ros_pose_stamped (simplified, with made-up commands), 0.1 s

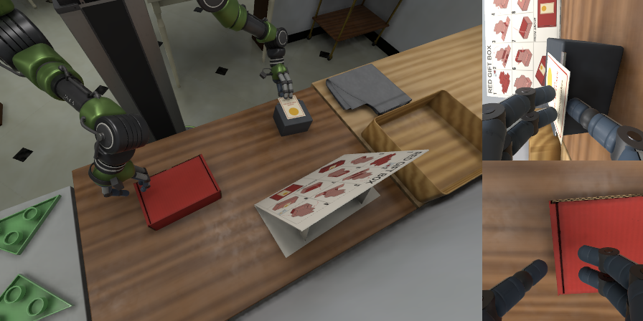R 444 -135 150, 0 0 -100, -3 100 0, 29, tips 0 -23 145, 12 23 147, -12 23 146. L 298 509 77, 94 -22 -25, -25 6 -97, 9, tips 0 12 146, 12 -15 147, -12 -12 147. Base. Camera 770 13 736, -40 25 -88, 48 88 3
right_pose: {position: {x: 0.4441, y: -0.1354, z: 0.1497}, orientation: {x: 0.013, y: -1.000, z: 0.001, w: 0.000}}
right_gripper: {position: 0.0292}
right_thumb: {thumb_x: 0.0000, thumb_y: -0.0234, thumb_z: 0.1452}
right_index: {index_x: 0.0115, index_y: 0.0232, index_z: 0.1467}
right_middle: {middle_x: -0.0115, middle_y: 0.0226, middle_z: 0.1463}
left_pose: {position: {x: 0.2975, y: 0.5085, z: 0.0765}, orientation: {x: -0.493, y: 0.620, z: -0.477, w: 0.380}}
left_gripper: {position: 0.0087}
left_thumb: {thumb_x: 0.0000, thumb_y: 0.0121, thumb_z: 0.1458}
left_index: {index_x: 0.0115, index_y: -0.0154, index_z: 0.1468}
left_middle: {middle_x: -0.0115, middle_y: -0.0119, middle_z: 0.1471}
base: {forward: 0.0000, left: 0.0000, turn_left: 0.000}

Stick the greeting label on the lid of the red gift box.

right_pose: {position: {x: 0.4443, y: -0.1355, z: 0.1497}, orientation: {x: 0.013, y: -1.000, z: 0.001, w: 0.000}}
right_gripper: {position: 0.0316}
right_thumb: {thumb_x: 0.0000, thumb_y: -0.0248, thumb_z: 0.1456}
right_index: {index_x: 0.0115, index_y: 0.0243, index_z: 0.1470}
right_middle: {middle_x: -0.0115, middle_y: 0.0236, middle_z: 0.1467}
left_pose: {position: {x: 0.2975, y: 0.5084, z: 0.0766}, orientation: {x: -0.493, y: 0.620, z: -0.477, w: 0.380}}
left_gripper: {position: 0.0000}
left_thumb: {thumb_x: 0.0000, thumb_y: 0.0061, thumb_z: 0.1458}
left_index: {index_x: 0.0115, index_y: -0.0104, index_z: 0.1468}
left_middle: {middle_x: -0.0115, middle_y: -0.0059, middle_z: 0.1471}
